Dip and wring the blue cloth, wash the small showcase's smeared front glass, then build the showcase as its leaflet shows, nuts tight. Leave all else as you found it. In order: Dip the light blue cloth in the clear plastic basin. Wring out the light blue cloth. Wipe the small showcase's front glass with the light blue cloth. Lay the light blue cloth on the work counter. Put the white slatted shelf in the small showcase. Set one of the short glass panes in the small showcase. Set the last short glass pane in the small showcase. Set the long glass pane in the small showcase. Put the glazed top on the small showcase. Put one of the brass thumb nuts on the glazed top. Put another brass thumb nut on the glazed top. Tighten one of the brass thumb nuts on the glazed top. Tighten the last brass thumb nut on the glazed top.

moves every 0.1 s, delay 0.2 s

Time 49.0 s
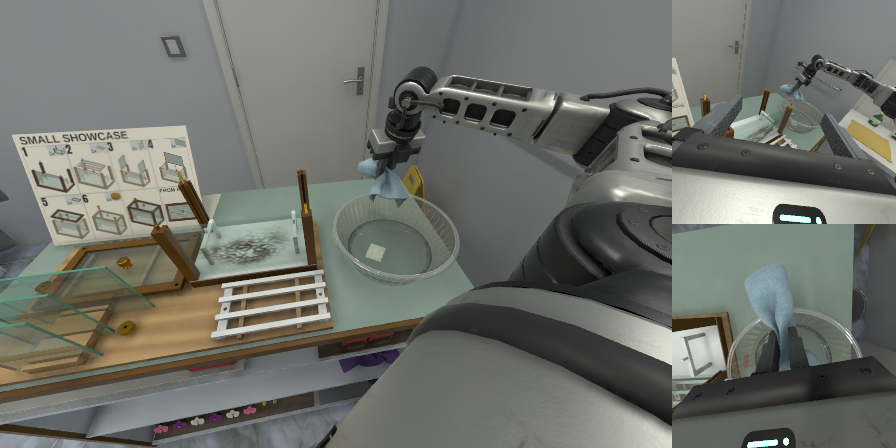C543 R530582379491595529596500529013e592532322 L421536293563507577577491437110e400583202 E460544

R507522463496501499500
R506528471497501499500
R504536480
R502542487
R501545493
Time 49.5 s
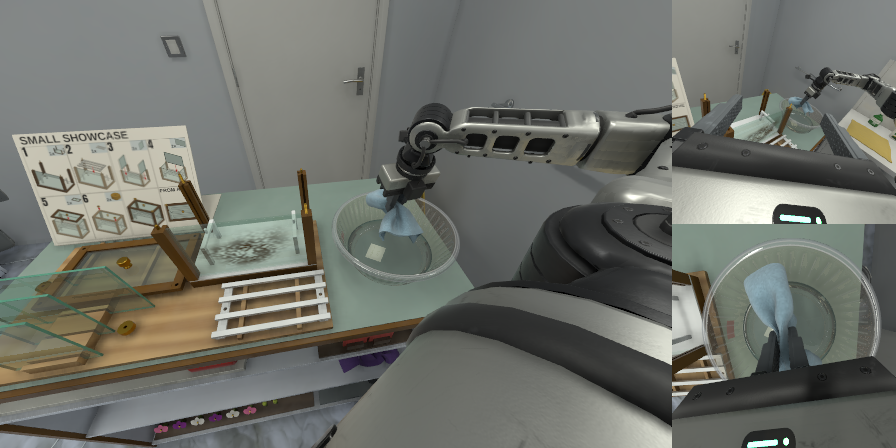C543 R534594359493597524596500528013e600532312 L421536293563507577577491437110e400583202 E460544

R501546496
R501541497
R501534498 L503501501
R500529499 L517503506
R500525500 L532506512500501501500
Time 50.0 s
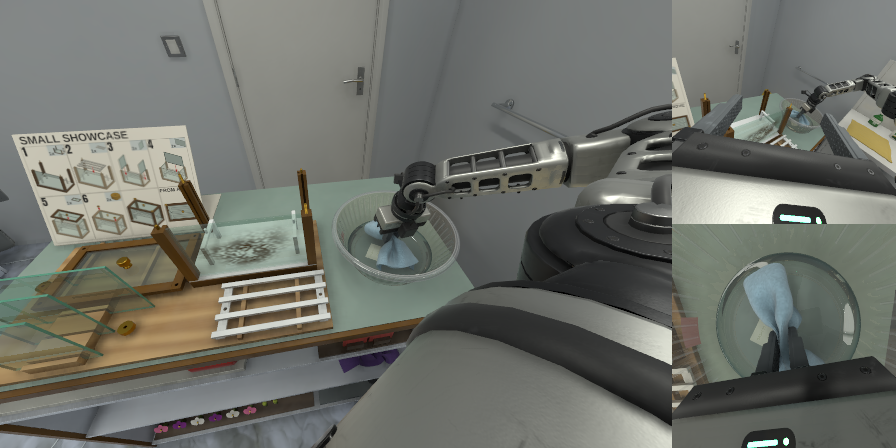C543 R534617356493597524596500528013e598533315 L421536293563507577577491437110e400583202 E460544

R501515500 L539507515501502502500
R500505500 L539506515
L539507514500501501500
R500498500499500499500 L539507514500502501500e511507518
R500486500498497499500 L539507514500502501500e513507519
